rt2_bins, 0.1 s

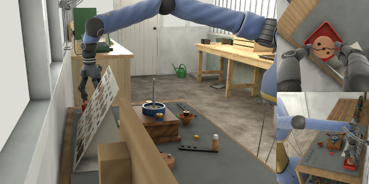R 979 -399 93, -1 0 -100, -60 80 0, 68, tips 0 -44 181, 15 46 182, -15 47 182. Base. Camera 1203 888 487, -33 -91 -27, -94 34 -1

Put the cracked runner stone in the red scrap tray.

0 128 128 121 128 127 129 165 128 128 128 128 128 128 128 128 128 128 128 128
